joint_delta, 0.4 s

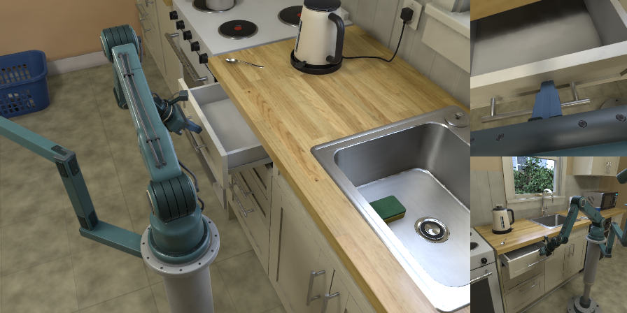R joints -47 54 102 47 18 74, 457 197 835, 50 -49 -72, -71 -71 0, 0. Camera -512 -380 1731, 67 31 -67, 40 -92 -3

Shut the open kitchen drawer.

R562591440629388457501
